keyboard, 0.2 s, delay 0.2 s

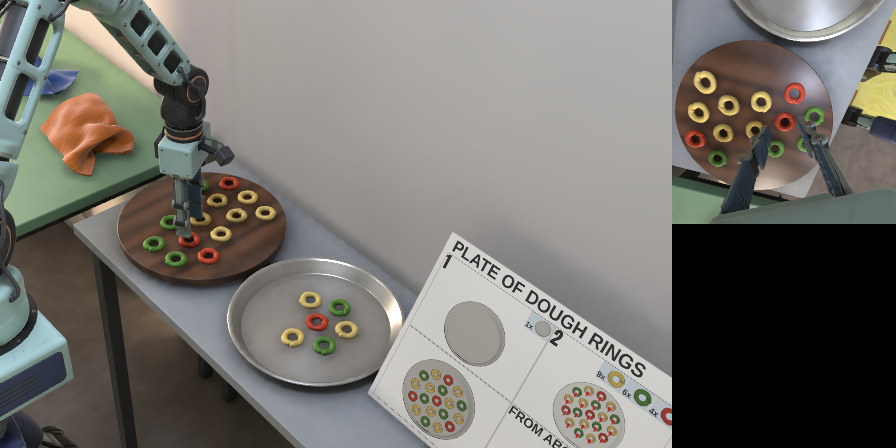R -200 1024 1232, 1 100 -1, -24 0 -97, 46. Base. Camera 1110, 4 64 77, 100 -6 0

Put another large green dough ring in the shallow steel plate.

> a13 f7 w14 e1
